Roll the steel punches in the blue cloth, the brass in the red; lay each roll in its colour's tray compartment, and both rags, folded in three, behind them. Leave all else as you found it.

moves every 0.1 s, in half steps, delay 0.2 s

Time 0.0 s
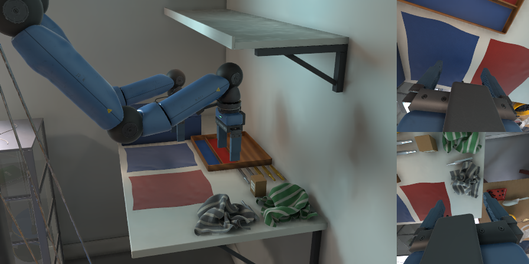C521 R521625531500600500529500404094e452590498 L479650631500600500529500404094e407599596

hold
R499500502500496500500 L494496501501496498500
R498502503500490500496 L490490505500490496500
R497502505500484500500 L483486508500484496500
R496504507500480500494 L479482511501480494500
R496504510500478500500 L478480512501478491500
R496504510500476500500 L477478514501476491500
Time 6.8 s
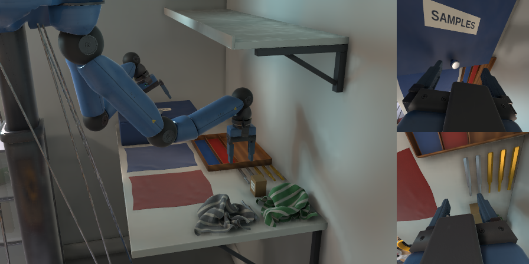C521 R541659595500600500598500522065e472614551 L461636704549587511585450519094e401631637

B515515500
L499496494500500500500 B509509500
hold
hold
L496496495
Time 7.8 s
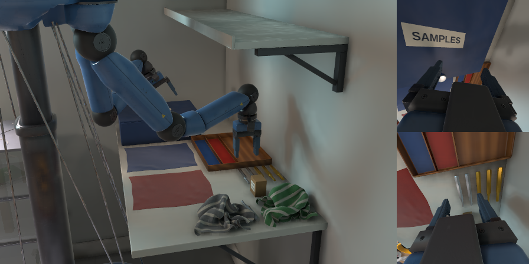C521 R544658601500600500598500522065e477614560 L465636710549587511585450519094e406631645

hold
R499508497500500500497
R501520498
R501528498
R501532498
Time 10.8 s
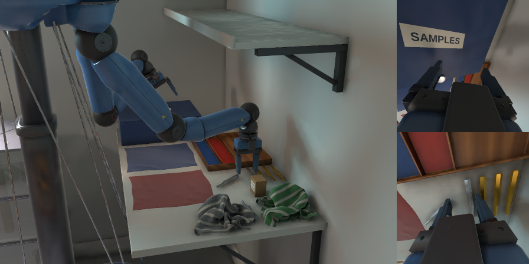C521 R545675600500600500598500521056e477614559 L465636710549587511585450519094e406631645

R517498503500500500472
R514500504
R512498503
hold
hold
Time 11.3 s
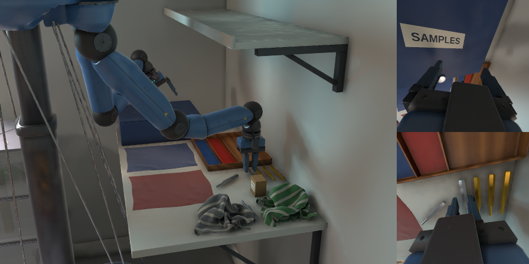C521 R549674601500600500598500521023e480612560 L465636710549587511585450519094e406631645

hold
R500506500
R500512500
R500516500
R500516500
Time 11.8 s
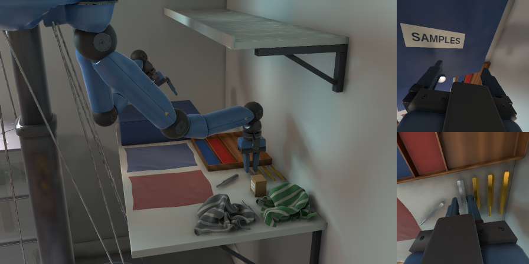C521 R549676601500600500598500521023e480612560 L464636710549587511585450519094e406631645

R500512500
R501508498
hold
hold
R500500500500500500494
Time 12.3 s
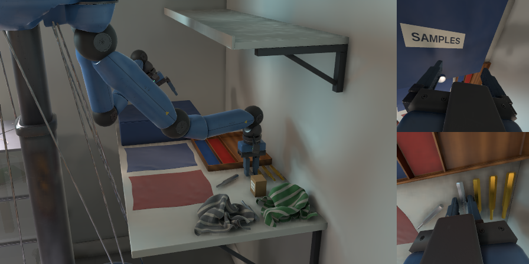C521 R549679601500600500598500521023e481611560 L464636710549587511585450519094e406631645

hold
hold
hold
R498500499500500500494
hold
R498500499500500500495
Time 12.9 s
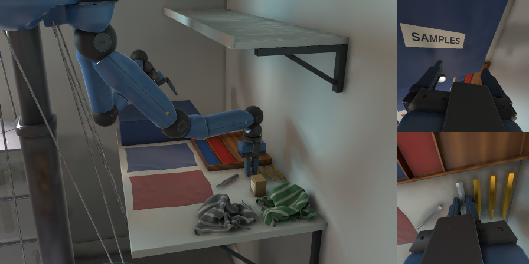C521 R549679601500600500598500521014e480611560 L464636710549587511585450519094e406631645

hold
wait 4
R497488501
R494476501
R493466503
R492464502
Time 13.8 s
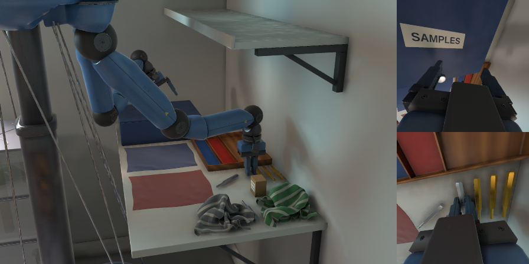C521 R548675601500600500598500521014e480612560 L465636710549587511585450519094e406631645

R490468501
R487474501
R485480505
R479486511
R468490518
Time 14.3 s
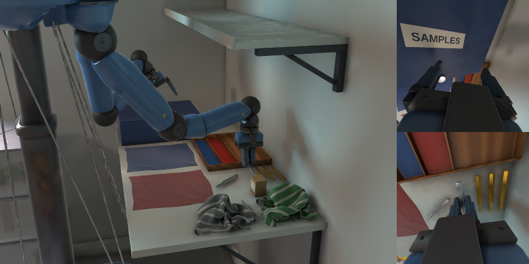C521 R545668602500600500598500521014e477614560 L465636710549587511585450519094e406631645

R459492524
R450492530
R443492535
R437494541
R432494545
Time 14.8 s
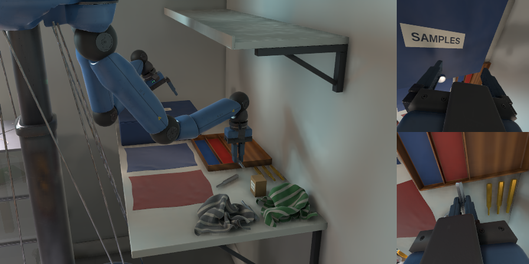C521 R532666610500600500598499521014e470617561 L465636710549587511585450519094e406631645

R427496549
R425496552
R422498553
R419498553
R418500555
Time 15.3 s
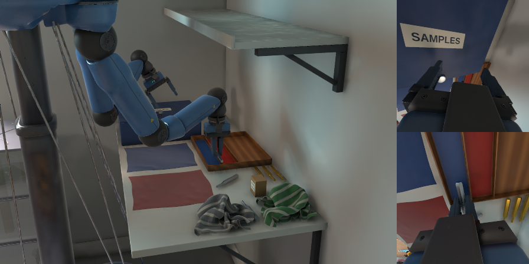C521 R511666624500600500598500521014e460620564 L464636710549587511585450519094e406631645

R420502556
R423504555
R424506554
R428508551
R431510546
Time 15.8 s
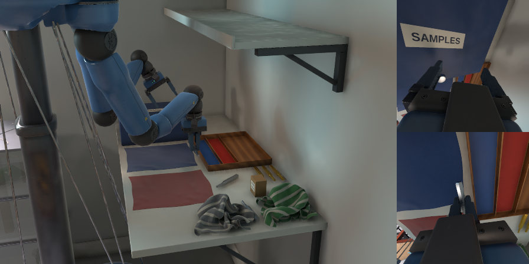C521 R491667638500600500598500521014e452621569 L464636710549587511585450519094e406631645

R438512542
R445512539
R451512533
R459512528
R470512521
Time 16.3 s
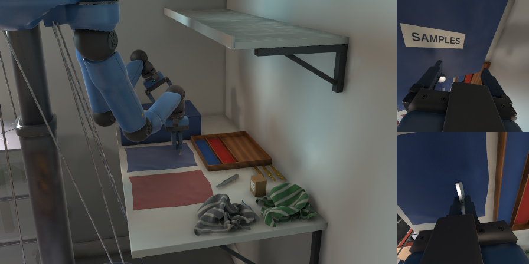C521 R474671650500600500598500521014e447619574 L464636710549587511585450519094e406631645

R479510515
R487510509
R492512505
R496514502
R497514501
